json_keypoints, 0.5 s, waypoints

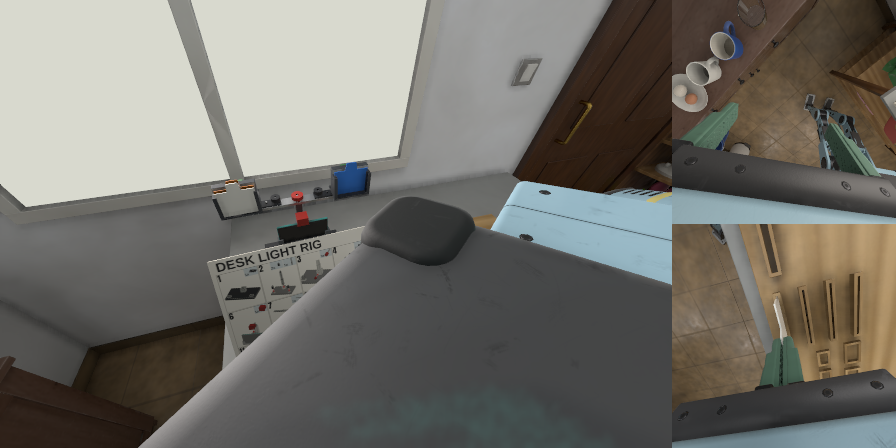R -17 -633 906, 1 1 -100, 83 -55 0, 1. L 347 479 1215, 0 0 -100, 0 -100 0, 110. Base. Head -49 43. Camera 77 -62 1441, 48 -55 -68, -75 -66 0
{"right": {"points": [-18.0, -634.0, 1026.4, -26.2, -627.5, 906.4, -8.5, -639.2, 906.5]}, "left": {"points": [346.9, 478.3, 1334.8, 347.2, 413.5, 1214.7, 347.0, 543.5, 1214.9]}, "base": [0.0, 0.0, 0.000], "head": [-0.850, 0.751]}

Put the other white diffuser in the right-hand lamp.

{"right": {"points": [-3.1, -634.2, 1066.4, -11.7, -628.9, 946.4, 5.1, -639.7, 946.4]}, "left": {"points": [347.8, 478.1, 1334.3, 348.0, 413.4, 1214.2, 347.8, 543.4, 1214.4]}, "base": [-0.2, -0.5, 0.000], "head": [-0.836, 0.748]}
